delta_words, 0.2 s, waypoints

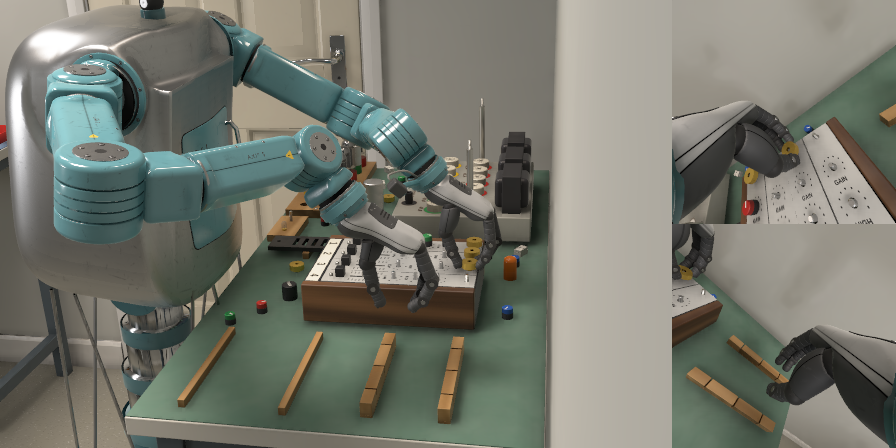R 51 513 1056, 0 100 0, 97 0 -23, 30, tips 15 24 124, 24 69 126, 6 69 125. L 175 559 1274, 0 100 0, -100 0 9, 16, tips 16 -31 124, 23 -63 125, 5 -61 124. Base. Camera 643, -2 36 93, 100 6 0

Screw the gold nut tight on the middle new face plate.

R right 0t500500500i500501500m500500500 L right 1 up 1 away 1 cw 9 close 15t501473489i498514496m500512495 B500500500
